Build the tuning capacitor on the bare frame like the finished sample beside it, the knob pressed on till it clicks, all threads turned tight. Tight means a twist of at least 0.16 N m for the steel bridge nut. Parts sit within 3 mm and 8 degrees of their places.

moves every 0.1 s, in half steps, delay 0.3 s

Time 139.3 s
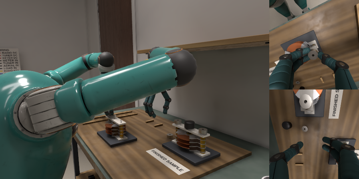C509 R523556445500600500416500446049t500463645i512529646m488529646e528506370 L472557464502600499496501600018t500517645i512482646m488482646e434501531

Rt500507499i500495499m500497499 L502500499502618501500
Rt500501500i500499500m500500499 L502500499500618500500e511518499
Rt500502500i500501500m500501500 L503500497500620500500
L503500497502618501500
L501500496502618501500
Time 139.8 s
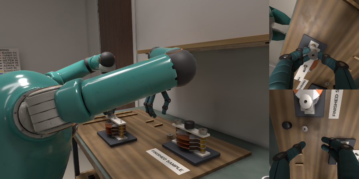C509 R523556445500600500416500446041t500469646i512527647m488527646e528506370 L472557464500600499569500572018t500517645i512482646m488482646e437506531

L501500498501618498500
R500500500 L501500498501620498500
L499500498502618501500e511518497
L499500498502618501500e505502497
L499500498502618501500e500494500
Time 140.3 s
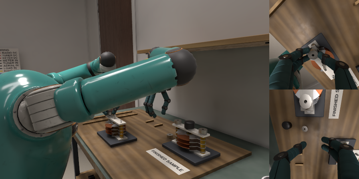C509 R523556445500600500416500446040t500471645i512528647m488527646e528506370 L472557463500600500595500470018t500517645i512482646m488482646e440512530

L498500499501618498500
L498500499500618500500e498496499
L498500501502620501500e495494503
L498500501502618501500
L498500501502620501500
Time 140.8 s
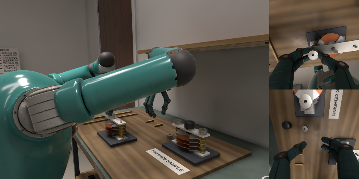C509 R523556445500600500416500446040t500471645i512528647m488527646e528506370 L472557463501600501517501401018t500517645i512482646m488482646e442515530

L499500502500620500500e498504501
L499500502500618500500e490490506
L499500504502620499500
L501500504502620501500
L501500502502618501500e497504503
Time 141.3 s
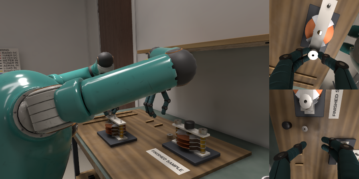C509 R523556445500600500416500446040t500471645i512528647m488527646e528506370 L471557463501600501419502441018t500517645i512482646m488482646e442516530

L501500502502618501500e495498505
L501500502502618501500
L503500503500606500500e504522499
L501500502500566500500
hold
